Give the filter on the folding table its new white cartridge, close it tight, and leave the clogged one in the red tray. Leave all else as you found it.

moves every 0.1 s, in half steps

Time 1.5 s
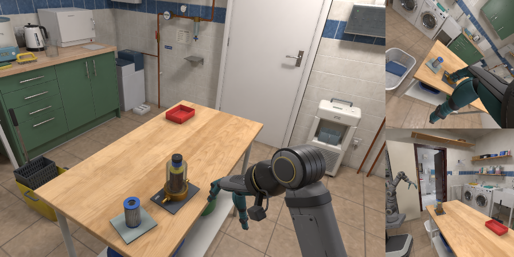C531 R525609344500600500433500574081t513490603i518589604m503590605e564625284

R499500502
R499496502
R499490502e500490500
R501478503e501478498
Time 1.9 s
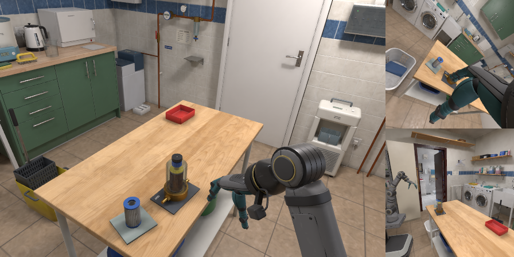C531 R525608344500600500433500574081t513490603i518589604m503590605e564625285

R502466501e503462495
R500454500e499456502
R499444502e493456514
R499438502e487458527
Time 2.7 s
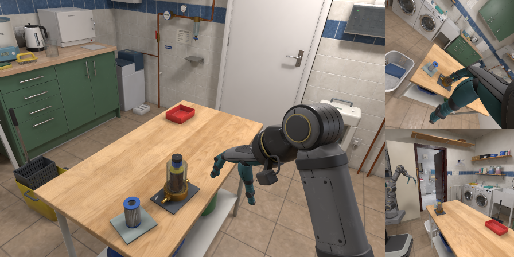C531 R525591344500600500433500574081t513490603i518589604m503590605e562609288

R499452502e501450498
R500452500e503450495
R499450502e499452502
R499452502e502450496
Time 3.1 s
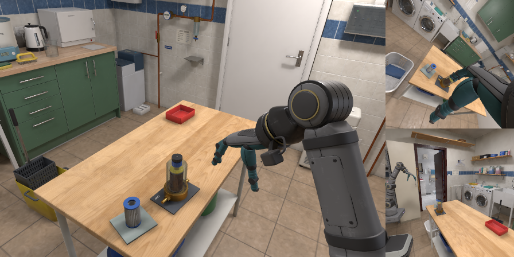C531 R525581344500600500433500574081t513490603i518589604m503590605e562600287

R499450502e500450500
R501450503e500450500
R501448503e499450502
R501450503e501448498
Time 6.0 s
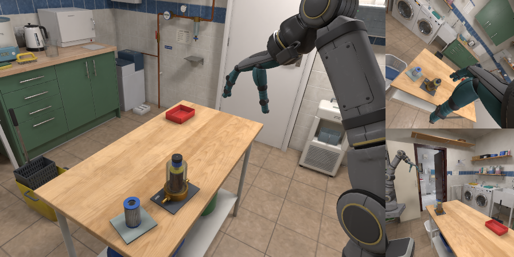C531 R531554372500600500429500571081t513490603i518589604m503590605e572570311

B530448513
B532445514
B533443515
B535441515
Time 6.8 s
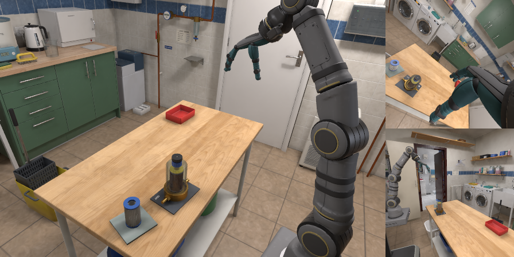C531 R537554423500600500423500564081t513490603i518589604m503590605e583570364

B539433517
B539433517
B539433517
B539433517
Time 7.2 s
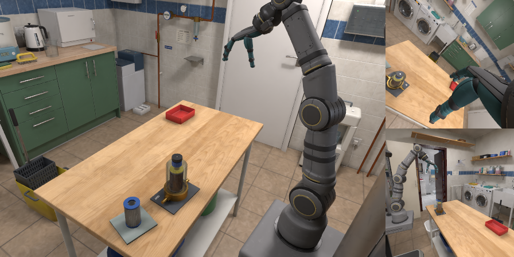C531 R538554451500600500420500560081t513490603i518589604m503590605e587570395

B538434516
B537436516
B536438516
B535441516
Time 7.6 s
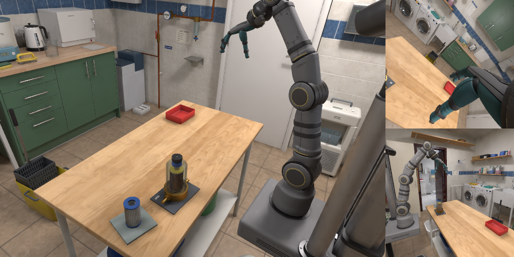C531 R538554478500600500418500557081t513490603i518589604m503590605e590570425

B533443515
B531445514
B530448513
B528452512
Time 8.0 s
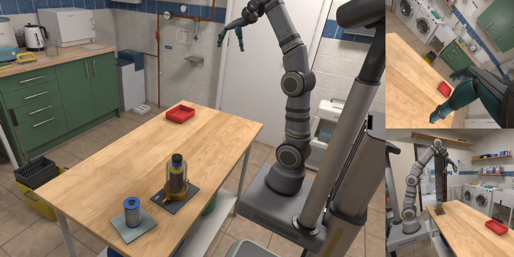C531 R538554501500600500415500553081t513490603i518589604m503590605e591570451

B525456511
B523460510
B521465509
B518469508
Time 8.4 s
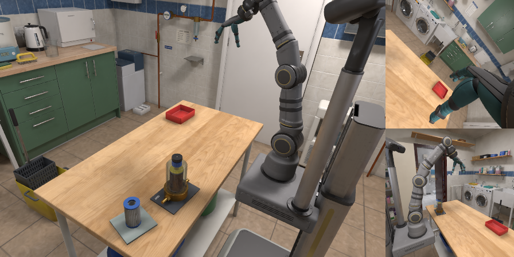C531 R536554518500600500414500551081t513490603i518589604m503590605e591570470

B515474507
B512478505
B509483504
B506489503
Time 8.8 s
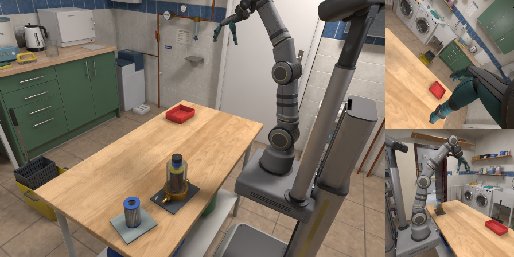C531 R536554526500600500413500550081t513490603i518589604m503590605e591570480

B504494502
hold
hold
hold
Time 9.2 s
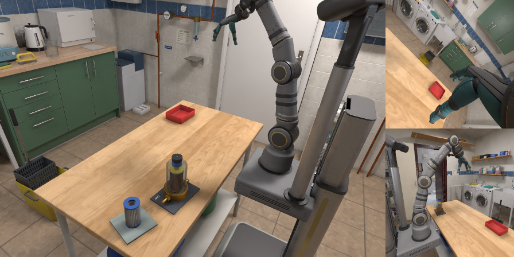C531 R535554527500600500413500549081t513490603i518589604m503590605e591570482

R503494490500502500500t500502501i500498501m500497500
R501488479500506500500t500508501i500492501m500492500
R491486463500508500500t500511501i500489501m500488500
R476492453500508500500t500507500i500490500m500489500
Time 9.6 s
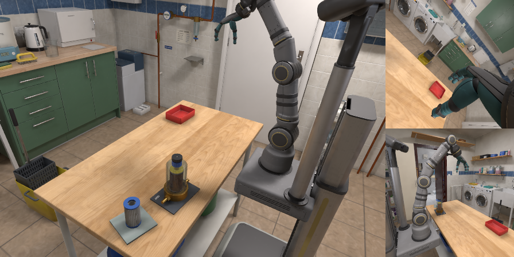C531 R535552522500600500415500552069t513498605i518579606m503580605e591569481

R452500444500508500500t500505500i500496500m500495500
R433508437500508500500t500504500i500498500
R415516428500508500500t500516500i500491500m500495499
R408524418500508500500t500505500i500498500m500498500
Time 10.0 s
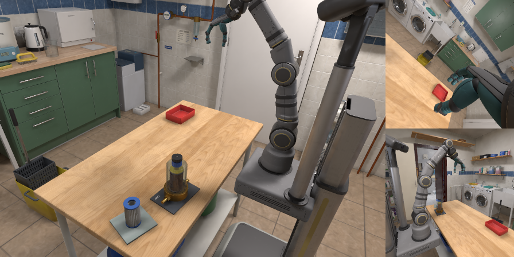C531 R525554512500600500417500556058t513504605i518575606m503576605e589569478

R413532408500508500500t500499500i500501500m500499500
R424536399499508502500
R435540396499508502500m500501500
R442544395499508502500t500498500
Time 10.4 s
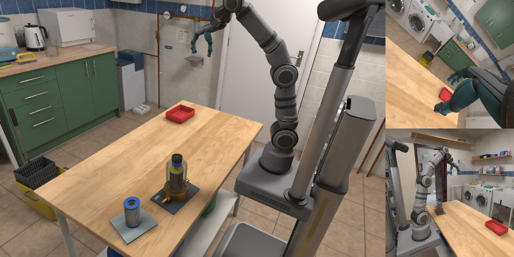C531 R509561492500600501421500561059t513504605i518575606m503575605e586570474

R449548394500508500500
R452552393498506499500
R458558393498506499500
R462562395497508501500
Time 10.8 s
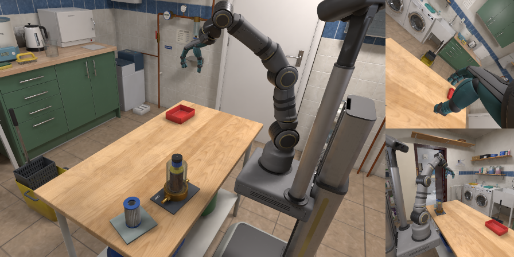C531 R500571472500600500424500565059t513503605i518576606m503575605e584570470

R468566396499508502500
R471570398500508500500
R477576400500508500500
R480582402500508500500
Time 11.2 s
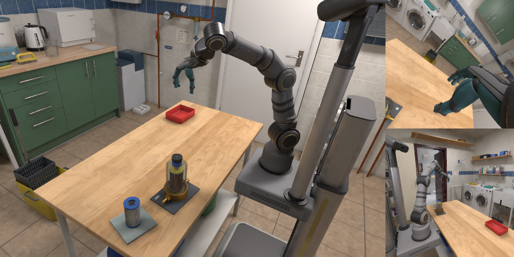C531 R495584453500600501428500569059t513503605i518576606m503575605e581571466

R485588406497508501500
R488594414498508499500
R492600425498508499500
R494604433500506500500
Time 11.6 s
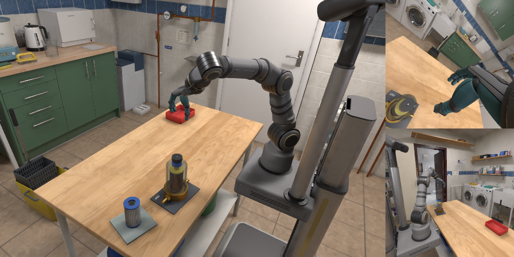C531 R493602437500600500431500573059t513503605i518576606m503575605e578573462

R496606447499508502500
R498600462499508502500
R500588478498508499500
R501570489498508499500
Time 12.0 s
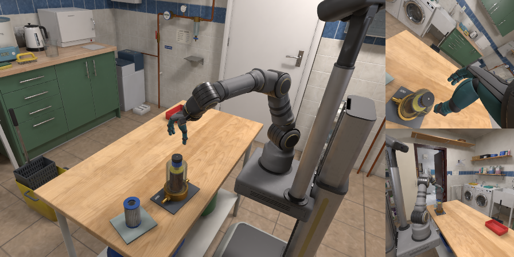C531 R493619430500600500435500576059t513503605i518576606m503575605e575575459

R500550496
R500534500500504500500
R499518502500502500500
R500510504
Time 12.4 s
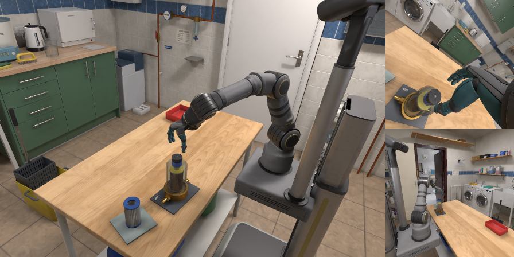C531 R493625429500600500437500578059t513503605i518576606m503575605e574575458

hold
R501500503
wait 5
R500498504
R501498507
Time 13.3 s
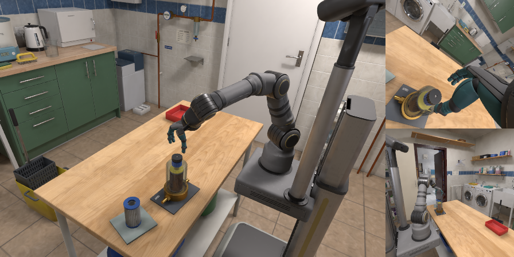C531 R493626430500600500437500578059t513503605i518576606m503575605e574575458

hold
R500498504
hold
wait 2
R500506504500516500500t500504500i500496500m500495500
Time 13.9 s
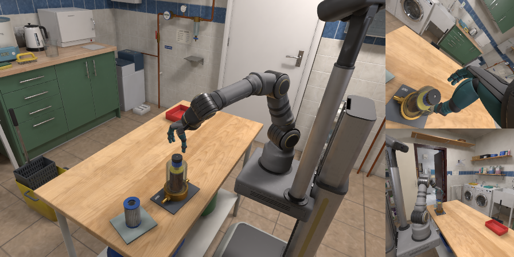C531 R493626430500600500437500578059t513503605i518576606m503575605e574575459

R500516504500530500500
R500526504500540500500t500504500i500496500m500495500
R501530503500540500500t500504500i500496500m500497500
R500534504500542500500t500504500
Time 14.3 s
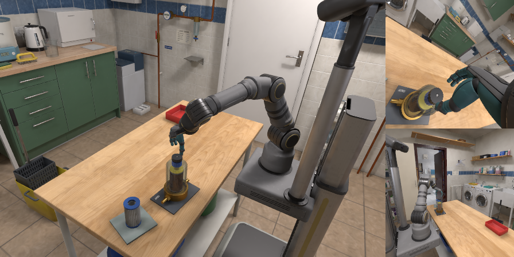C531 R493630430500600500455500589050t513508605i518571606m503570605e570578456

R500536504500542500500t501518498i500489499m500494499
R500534504500542500500t500502500i500499500m500499500
R501530503500540500500t500498500
R499524502500540500500
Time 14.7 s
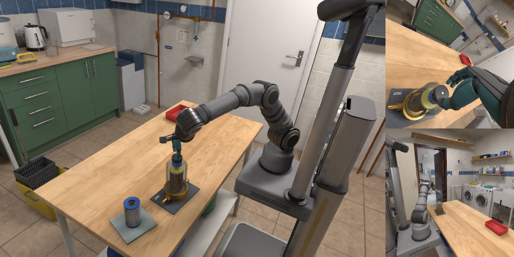C531 R493636431500600500480500598040t513514604i518567605m503568605e564583452

R499520502500540500500
R499512502500542500500t500498500
R501506503500540500500
R501502503500530500500
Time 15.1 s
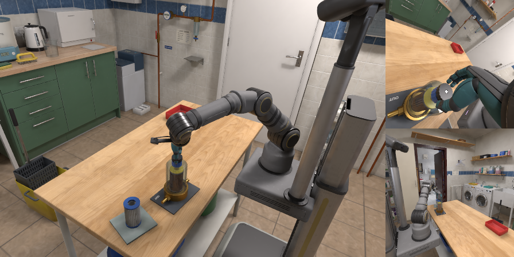C531 R493639431500600500505500600045t513511605i518568606m503568605e559589448

R501502503500516500500
hold
R501500503500502500500
hold
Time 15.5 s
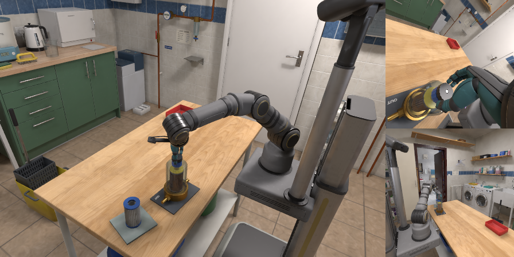C531 R493639431500600500513500599045t513510605i518568606m503568605e557591448

hold
R499498502500496500500t500503500i500497500m500497500
R499498502500494500500t500508500i500492500m500492500
R499498502500490500500t500512500i500488500m500488500
R499500502500490500500t500504500i500498500m500499500
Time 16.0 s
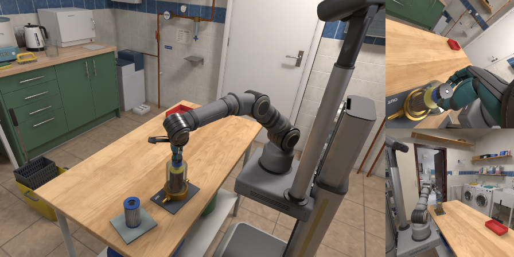C531 R492639431500600501510499600034t513516605i518563606m503562605e558591448

R499500502498490499500t501512497i500492498m500499499
R500500500497490501500t502524493i499485496m500495498
R501498503500484500500t502529490i499480494m500491497
R501498503500478500500t501520494i499485496m500494498
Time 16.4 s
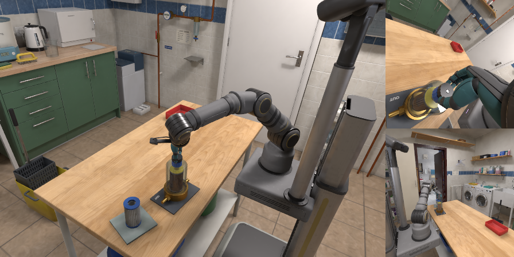C531 R492639430500600500502500600031t514518604i518562605m503562605e559589449

R501498503500466500500t500520494i500484496m501492498
R501498503500454500500t500523493i500482496m501492498
R501498503500440500500t500521494i500485496m501493498
R501498503500430500500
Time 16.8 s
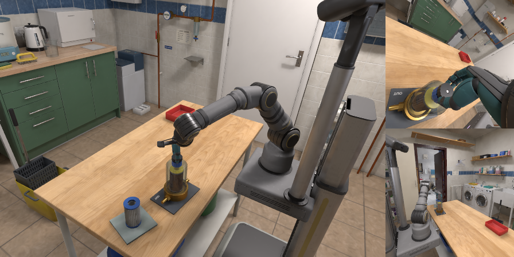C531 R492639430500600500476500597031t514518604i519561605m503561605e564583452

R501498503499418502500
R501498503500406500500t501524493i499484496m500492498
R501498503500394500500t501527491i498482495m500491497
R501498503498386499500t501530489i498480494m500490497
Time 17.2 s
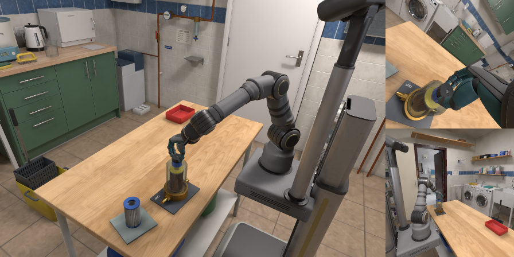C531 R492639430500600500428500569030t514518604i518561605m503561605e575575459

R501498503498382499500
R503498504498382499500
R502498505500388500500
R500498504499398502500
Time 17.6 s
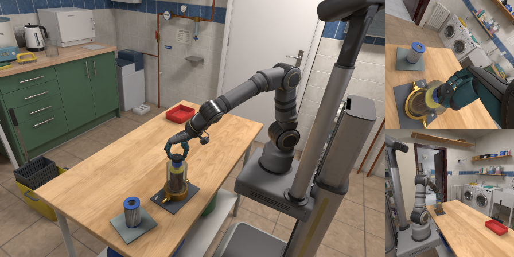C531 R493639430501600500400501503030t514519604i517561605m503561605e586570467

R500498504499406502500
R499498506498406499500
R497498505498404499500
R497498505498396499500
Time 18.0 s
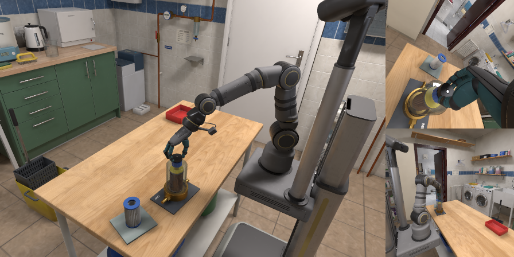C531 R493639430500600501416501446030t514519604i517561605m503561605e585570470

R498498504498388499500
R496498503496382498500e411536546
R496498503496378498500t500529490
R496496503496378498500
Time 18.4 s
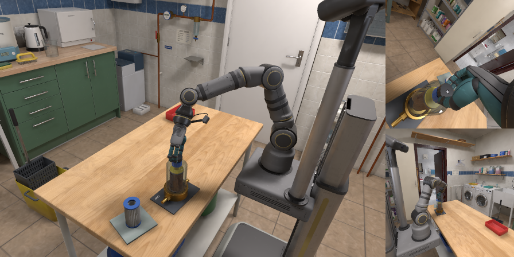C531 R493639430500600501472501404030t514518604i517561605m503561605e571575477

R496498503498378499500
R496498503498380499500
R496498503498384499500
R497498501499418497500t499530489
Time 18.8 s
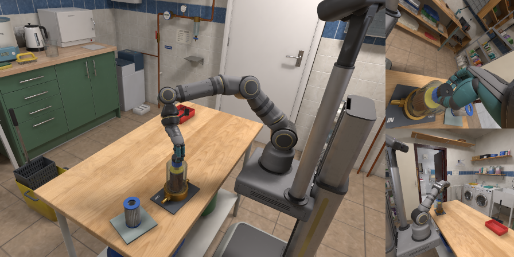C531 R493639431499600500545500411030t514518604i517561605m503561605e553590478

R497498501501458498500
hold
R497498501500498500500
hold
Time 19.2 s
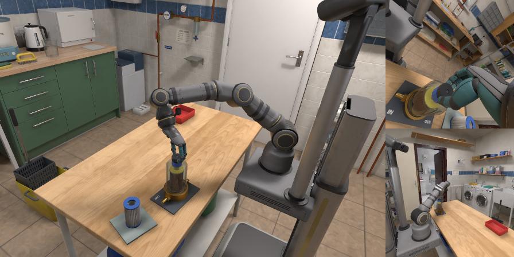C531 R493639431500600501561501421030t514518604i517561605m503561605e548594475

Rt498524493i500484496m501492498
R500498500498504499500t499509498i500494499m501497499
R500498500498508499500t500499500i500501500m500501500
R500498500500510500500t500499500
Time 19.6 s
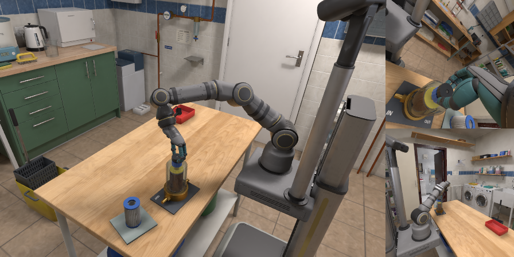C531 R493639431500600500559500419032t514517604i518562605m503561605e549594475

R500498500500514500500t500499500i499502500m499502500
R500498500500544500500t500499500i499502500m500502500
R501498503498582499500t500495500i499505500m500505500
R503498504500610500500t499493499i500506500m500506500
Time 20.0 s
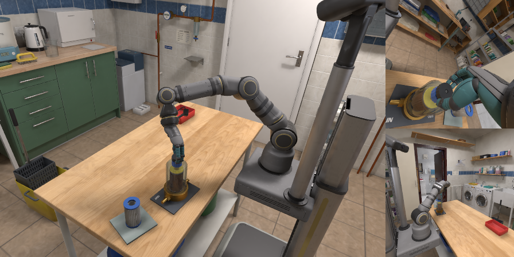C531 R493639430500600500537500407038t514514605i517565605m503564605e554588478

R503498504500620500500t499494500i500504500m501504500
R501498503500622500500t499498500i500501500
R501498503498622499500t499501500
R501498503499622502500
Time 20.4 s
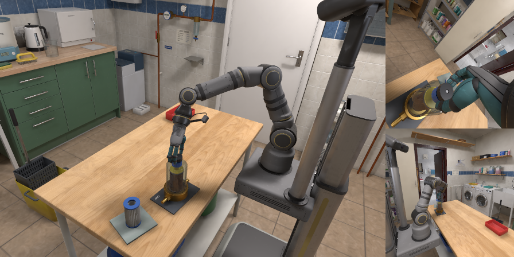C531 R493639430501600500455501411046t513509604i517569605m504568605e573575477

R502498501499620502500
R500498500499612502500
R500498500499602502500
R500498500500594500500
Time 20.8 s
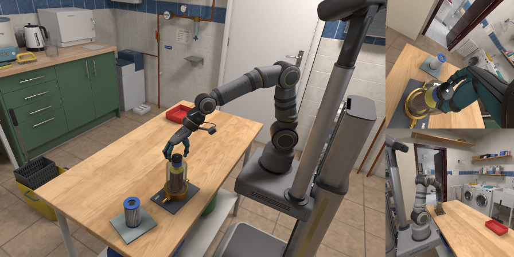C531 R493639431501600500408501460046t513510604i517569605m504568605e586570470

R500498500500594500500
R497496501502596501500
R497496501504604502500
R496496503504612502500
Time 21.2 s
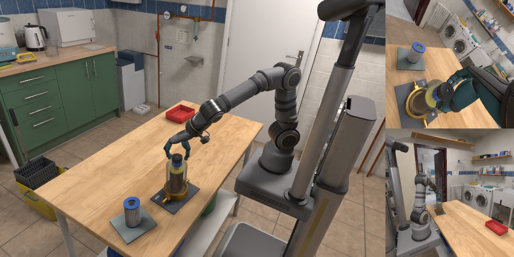C531 R493639430501600499402502520046t513510604i517568605m504568605e585570467

R496498503503620504500
R496498503503622504500
R496498503502622501500
R498498504503622499500
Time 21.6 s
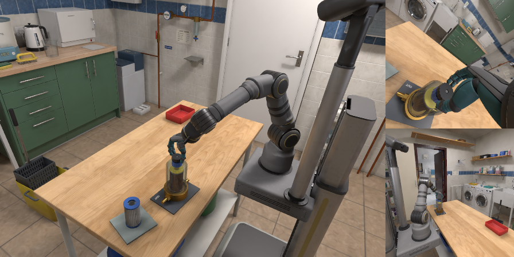C531 R493639430500600499442501582046t513510604i517568605m504568605e573575460

R501500503503622499500
R501500503503618499500
R502500501503588499500
hold
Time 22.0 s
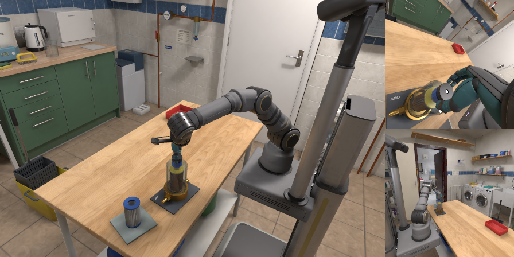C531 R492639430499600500504500600046t513510604i517568605m504568605e559588450

R504500502501514498500
hold
hold
R499500502500504500500t500502500i500498500m500499500
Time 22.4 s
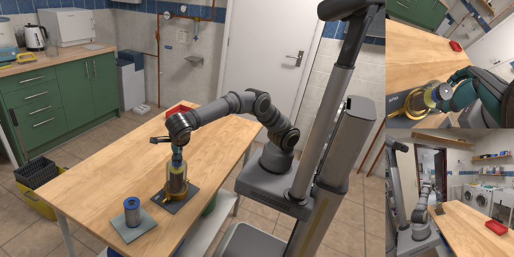C531 R493639430500600500506500600046t513510604i517568605m504568605e558589449

R499500502500508500500t500508500i500493500m500493500
R501500503500510500500t500502500i500498500m500498500
R501498503500508500500t500506500i500497500m500499500
R501498503500502500500t500509499i500495499m500498500
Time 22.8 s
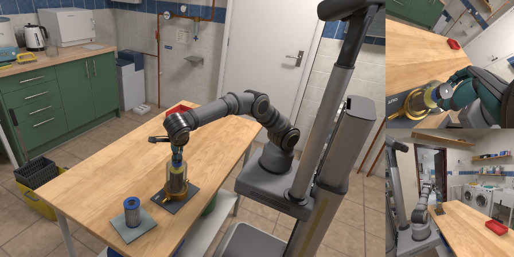C531 R493639430500600500512500599037t513515604i517565605m504565605e557591449

R501498503500490500500t500508499i500495499
R501500503500452500500t500505499
R501498503500412500500
R501498503500386500500t500506499i500496499
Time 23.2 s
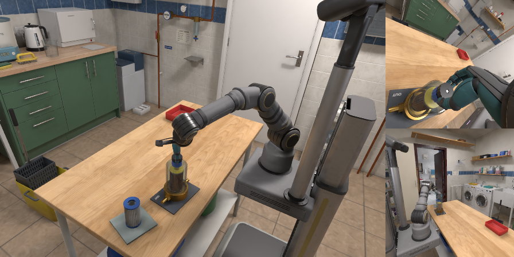C531 R493639430500600500478500597034t514516604i517563605m504563605e562585451

R501498503500376500500t499508499i500495500m500498500
R501498503500376500500t499510498i500494499m500498499
R503498504500374500500t499511498m500497499
R503498504500374500500t499512498i500493499
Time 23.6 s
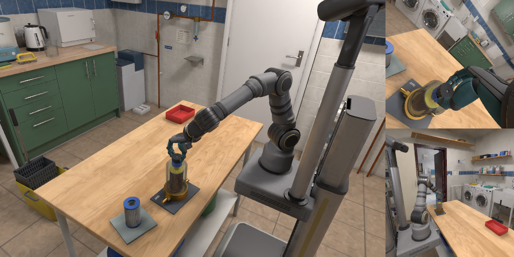C531 R493639430500600500416500554033t514517604i518562605m503562605e577574461

R503498504498376499500t499512498m500497499
R501498503498386499500t499513498i500491499m500496499
R500498504499396502500m500495499
R500498504499402502500
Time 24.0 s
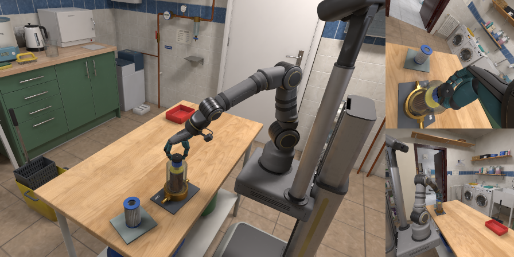C531 R493639430501600500401501487032t513518604i518563605m503563605e586570468

R500500504499404502500
R498498504497404501500
R498498504497396501500
R496498503498386499500
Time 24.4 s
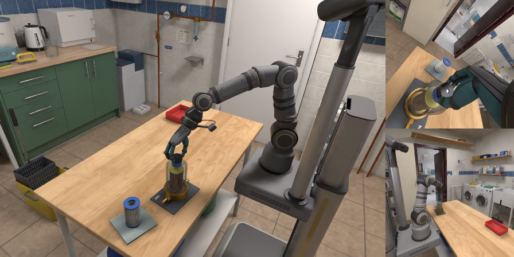C531 R493639430501600501421501439032t513518604i518563605m503563605e584570471

R497498501497376501500e412536549
R497498501497374501500
R499498502497374501500
R499498502498374499500
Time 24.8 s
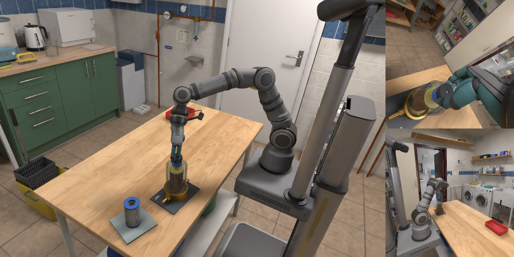C531 R493639431500600501486501401032t513517605i518561605m503562605e568578479

R499498502498374499500
R499498502498378499500
R499500502498412499500
R499500502501452498500
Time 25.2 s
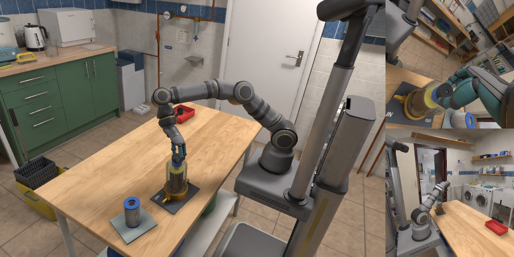C531 R493639431500600500558500418032t514517605i518561605m503561605e550593477

hold
R500500500500496500500
hold
hold
